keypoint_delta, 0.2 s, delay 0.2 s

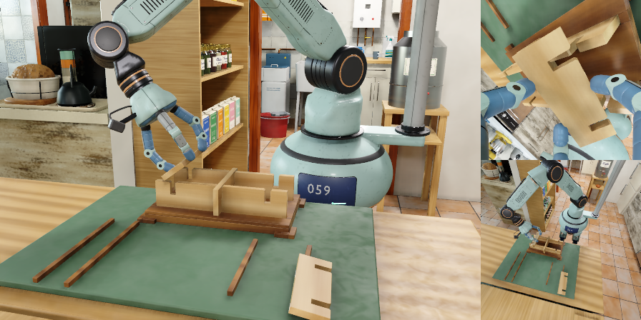R -102 233 854, 57 81 -14, -20 30 93, 64, tips 0 -38 146, 37 21 147, -34 19 146. Base. Camera 358, 0 27 96, 100 0 0

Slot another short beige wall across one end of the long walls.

R484515504496507515501497488t500503499i493496499m503500500 B500500500
